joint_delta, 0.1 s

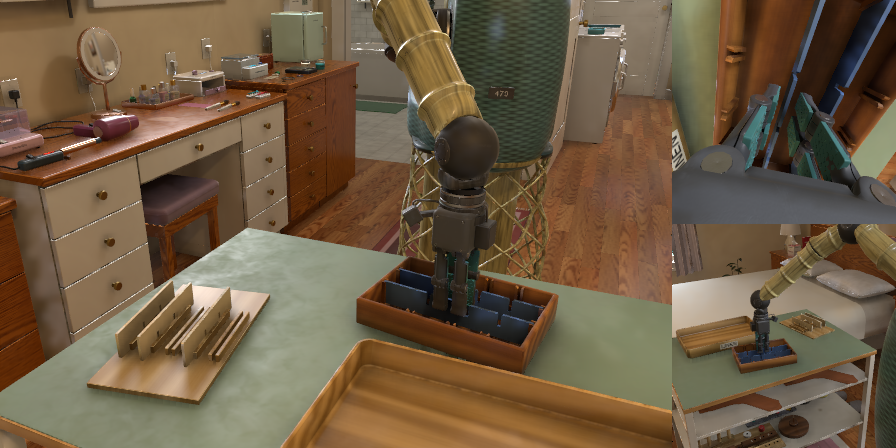R joints 120 13 25 82 -38 -47 147, 868 -130 52, 1 0 -100, -89 46 -1, 22. Torso joints 576. Camera 1672 -229 500, -92 -9 -38, -10 100 -1

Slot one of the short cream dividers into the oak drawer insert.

R518527515498485467443500 T501
